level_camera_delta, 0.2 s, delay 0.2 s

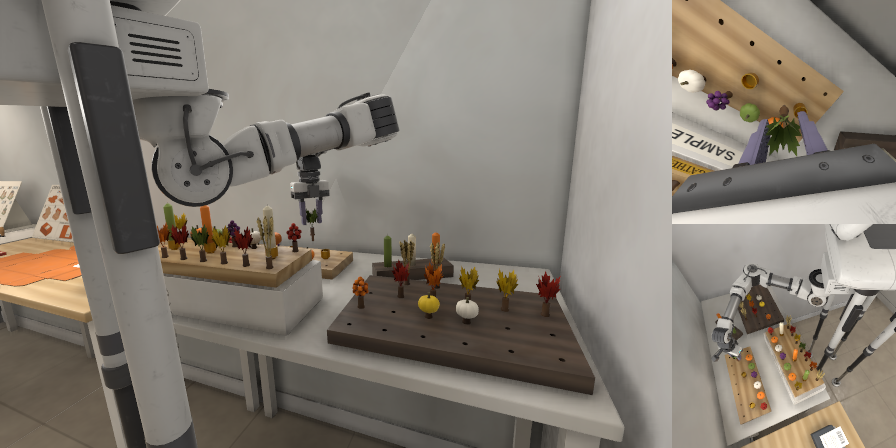R -87 227 1029, -1 100 -1, 93 1 38, 39. Base. Camera 382, -1 23 97, 100 5 0

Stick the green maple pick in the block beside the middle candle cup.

R438508578501500500493
